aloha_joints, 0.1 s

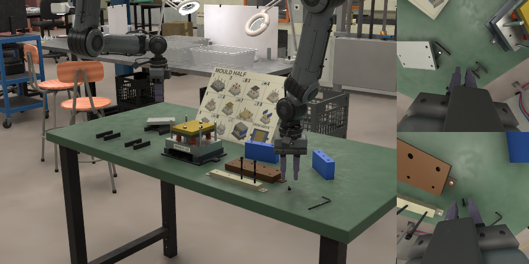R joints -32 59 -41 90 -12 -27 50, 53 -420 42, 0 0 -100, 38 -93 0, 26. L joints -17 3 0 105 -53 -87 -16, 300 199 170, 0 0 -100, -94 -34 0, 14. Torso joints 766. Base. Camera -1356 -894 622, 84 47 -29, 48 -88 -2
[-0.290, 0.050, 0.003, 1.824, -0.931, -1.513, -0.281, 0.14, -0.564, 1.024, -0.722, 1.578, -0.209, -0.463, 0.868, 0.28, 0.766, 0.000, 0.000, 0.000]

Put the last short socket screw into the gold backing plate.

[-0.290, 0.050, 0.003, 1.824, -0.931, -1.514, -0.281, 0.14, -0.541, 0.993, -0.733, 1.532, -0.209, -0.450, 0.839, 0.18, 0.766, 0.000, 0.000, 0.000]
